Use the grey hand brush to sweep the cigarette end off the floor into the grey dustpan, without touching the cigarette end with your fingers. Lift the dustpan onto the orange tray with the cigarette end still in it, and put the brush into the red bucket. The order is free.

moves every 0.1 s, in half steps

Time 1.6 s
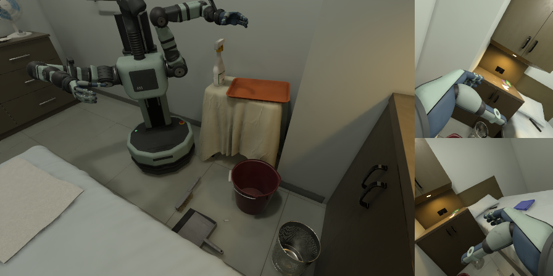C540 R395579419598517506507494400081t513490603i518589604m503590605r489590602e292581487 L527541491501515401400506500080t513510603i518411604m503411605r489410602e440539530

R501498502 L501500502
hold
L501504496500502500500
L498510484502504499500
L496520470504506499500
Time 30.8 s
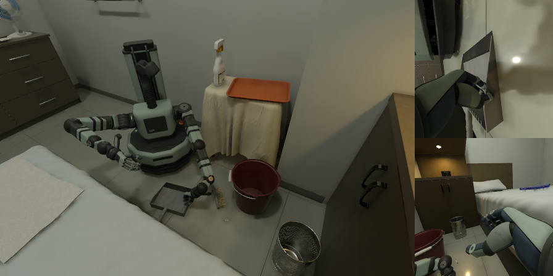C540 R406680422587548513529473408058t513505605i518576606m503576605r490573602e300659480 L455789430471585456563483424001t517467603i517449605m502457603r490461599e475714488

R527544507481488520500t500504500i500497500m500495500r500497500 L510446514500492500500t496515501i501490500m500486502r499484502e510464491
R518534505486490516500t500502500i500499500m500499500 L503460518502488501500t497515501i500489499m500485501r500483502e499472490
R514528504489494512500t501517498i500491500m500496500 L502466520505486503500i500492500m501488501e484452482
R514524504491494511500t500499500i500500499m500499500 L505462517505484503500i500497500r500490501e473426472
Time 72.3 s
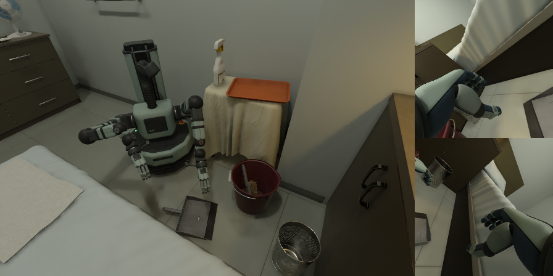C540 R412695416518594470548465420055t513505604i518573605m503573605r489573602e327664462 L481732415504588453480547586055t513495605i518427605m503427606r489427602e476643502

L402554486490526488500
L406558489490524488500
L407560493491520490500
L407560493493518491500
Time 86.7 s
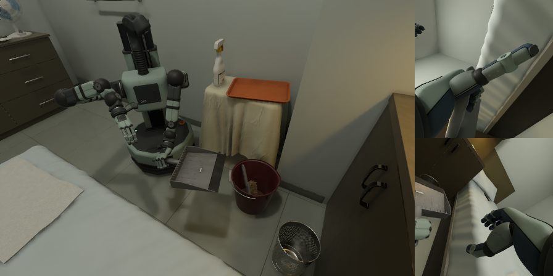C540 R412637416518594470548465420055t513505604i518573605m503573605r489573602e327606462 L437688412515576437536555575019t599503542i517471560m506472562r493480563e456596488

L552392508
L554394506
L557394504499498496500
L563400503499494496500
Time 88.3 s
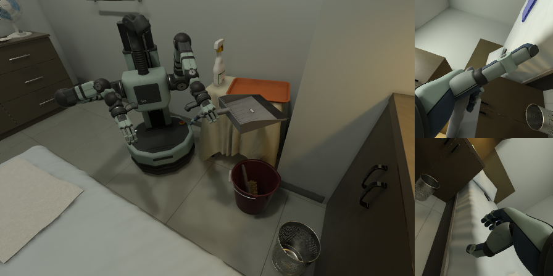C540 R413637416518594470548465420055t513505604i518573605m503573605r489573602e327606462 L505621417546576455490555583019t599503542i517471560m506472562r493480563e465565521

L587482571499462498500
L581488579501464498500
L576492584501466498500
L571496590501466498500
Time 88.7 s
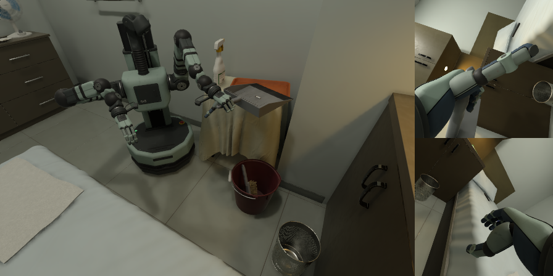C540 R413637416518594470548465420055t513505604i518573605m503573605r489573602e327606462 L523619433556576467469556577019t599503542i517471560m506472562r493480563e465563527

L569498590501466498500
L568500591501468498500
L568500593499468498500
L568500593500468500500
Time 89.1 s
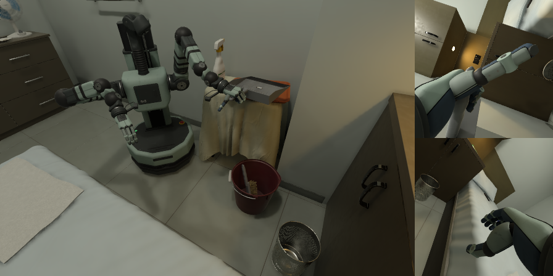C540 R413637416518594470548465420055t513505604i518573605m503573605r489573602e327606462 L538619452562576480452556567019t599503542i517471560m506472562r493480563e466561532

L570498592502466499500
L569498590502466499500e521502515
L568500591502468499500e520502513
L568500591502468499500e500502492
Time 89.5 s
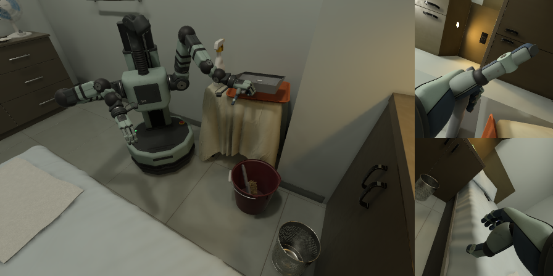C540 R413637416518594470548465420055t513505604i518573605m503573605r489573602e327606462 L553620471564577494437556553019t599503542i517471560m506472562r493480563e470561536

L564500586502470499500e481502468
L550498567502476499500e479504462
L532496547502484499500e485506469
L515496525504492499500e490506480
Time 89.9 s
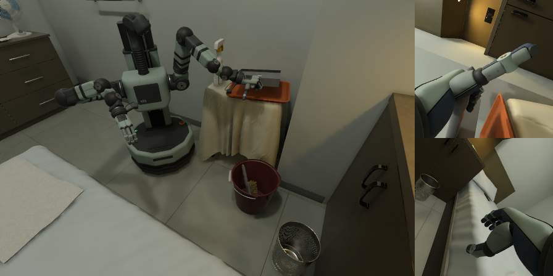C540 R413637416518594470548465420055t513505604i518573605m503573605r489573602e327606462 L564620486564577505429556542019t599503542i517471560m506472562r493480563e467562531

L505496509504496499500e494504487
Le498502492
L498496501504500501500
hold
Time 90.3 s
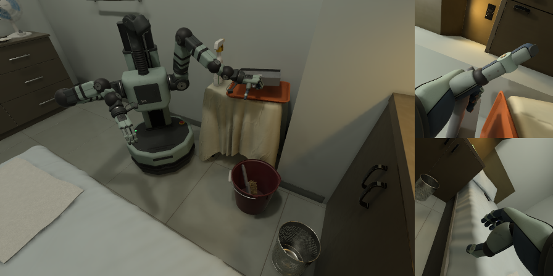C540 R413636416518594470548465420055t513505604i518573605m503573605r489573602e327606462 L565620487564577506428556541019t599503542i517471560m506472562r493480563e467562530

hold
hold
hold
L496496501
L494496502
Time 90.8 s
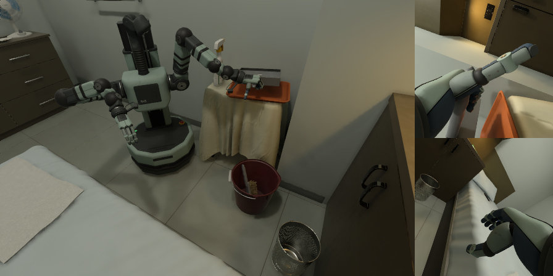C540 R413636416518594470548465420055t513505604i518573605m503573605r489573602e327606462 L565620487563577507428555541019t599503542i517471560m506472562r493480563e467562530

hold
hold
hold
L507518494501498504500e501512466
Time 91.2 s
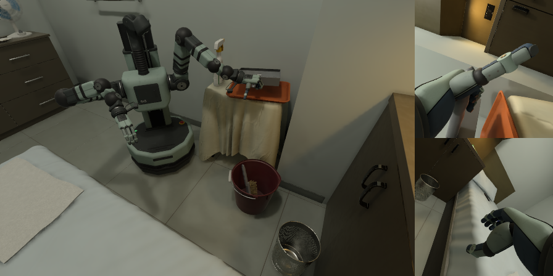C540 R413636416518594470548465420055t513505604i518573605m503573605r489573602e327606462 L565620487563577507428555541019t599503542i517471560m506472562r493480563e467562530

L513540486502496506500e508522448
L517556481502496506500e523528448
L516556483502498506500e532528460
L511550488501498504500e529524469
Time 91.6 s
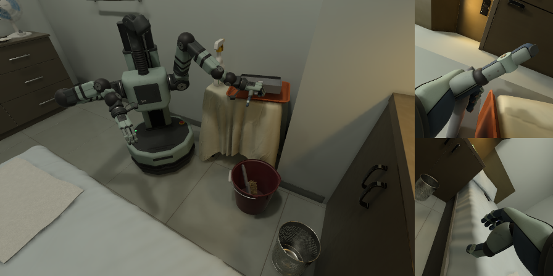C540 R413637416518594470548465420055t513505604i518573605m503573605r489573602e327606462 L568631483559580508424552539019t599503542i517471560m506472562r493480563e471567522

L504540493e520520476
L499530498502500501500e513516480
R498498501 L499524502e508514483
L499522502e508512485
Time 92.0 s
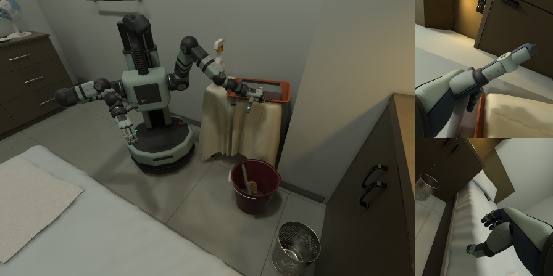C540 R413636416518594470548465420055t513505604i518573605m503573605r489573602e327606462 L569639482558581508423551539019t599503542i517471560m506472562r493480563e474570518

L498520501e506512486
Le503508489
hold
L499498502
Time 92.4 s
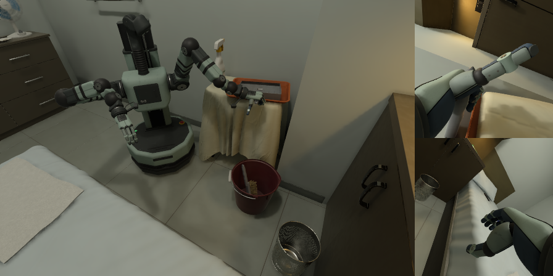C540 R413636416518594470548465420055t513505604i518573605m503573605r489573602e327606462 L569641482558581508424551539019t599503542i517471560m505472562r493480563e475571517

hold
Li500502505m500500507r500499508
Li500501506m500496511r499495512
Li501496510m500496511r498495512
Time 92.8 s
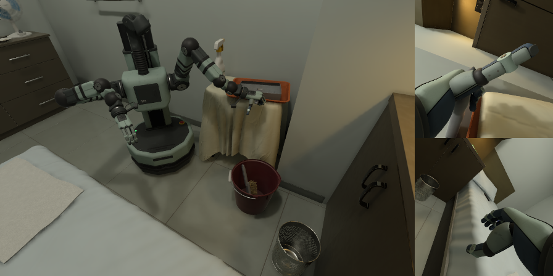C540 R413636416518594470548465420055t513505604i518573605m503573605r489573602e327606462 L569641482558581508424551539019t599503542i517472565m506470570r493478572e475571517

L498502501498500501500i501495510m499494511r498493512
Li501495511m499493511r499492511
Li500493510m499492511r500491511
Li500492509m499491510r500489510
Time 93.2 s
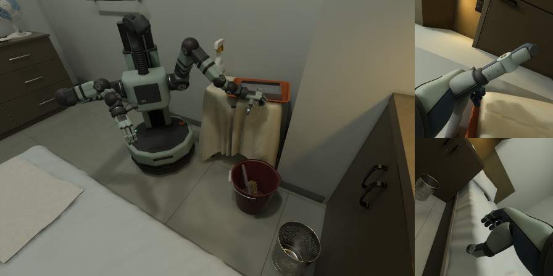C540 R413636416518594470548465420055t513505604i518573605m503573605r489573602e327606462 L569642482558581507423551539027t599503542i518464578m504462583r492468586e475571517

Li500491509m499490509r499488509
Li500490509m500489509r499488509
Li500492507m500488508r500487508
Li500493506m500487507r499486507
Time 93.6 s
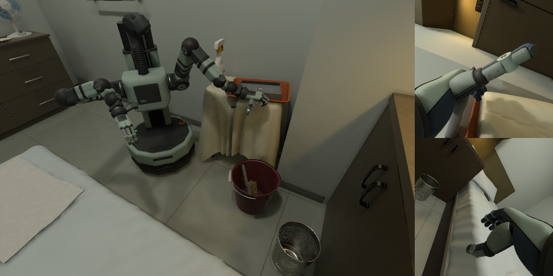C540 R413636416518594470548465420055t513505604i518573605m503573605r489573602e327606462 L569642482558581507423551539039t599503542i518453589m504448594r491453597e475571517

Li500496505m500489506r499485505
Li500497505m500492505r499484504
L501496502i500497504m500495504r499486502
L504490499i500496504m500496504r500491501
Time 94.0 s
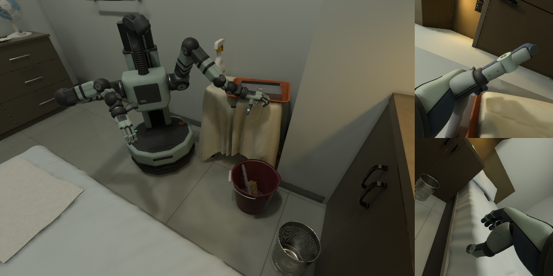C540 R413636416518594470548465420055t513505604i518573605m503573605r489573602e327606462 L569641482558581508423551539047t599503542i518449595m504438601r489434602e475571517

L509476495i500496504m500496504
L507452496i500496503m500496503
L496428493i500496503m500496502
L473424470i500496503
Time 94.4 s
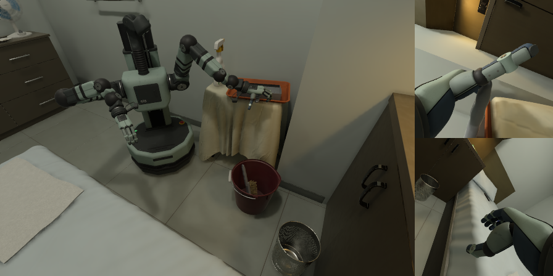C540 R413636416518594470548465420055t513505604i518573605m503573605r489573602e327606462 L569631480558581507423551539052t599503542i518444599m504433605r490432602e473568520

L448438442i500496503
L434460423i500496503
L430472416i500496502
L430478416i500496502
